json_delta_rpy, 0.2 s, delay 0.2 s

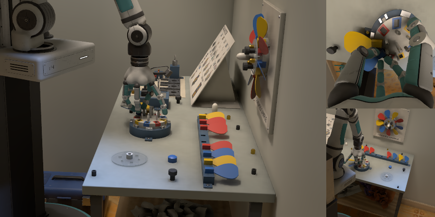R 406 112 74, 1 2 -100, -30 -95 -2, 19, tips 0 -18 146, 90 -29 145, 10 14 146, -10 14 146, -100 -32 140. Camera 1183 -1358 614, -40 86 -31, 90 43 3

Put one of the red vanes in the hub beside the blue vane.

{"arm": {"position": {"x": 9.1, "y": 4.0, "z": 10.8}, "rotation": {"roll": 0.3, "pitch": 0.3, "yaw": 10.6}, "grip": 0.18, "thumb": {"thumb_x": 0.0, "thumb_y": 1.1, "thumb_z": 0.6}, "index": {"index_x": 4.3, "index_y": -1.7, "index_z": -3.7}, "little": {"little_x": -6.1, "little_y": -2.3, "little_z": -5.3}}}
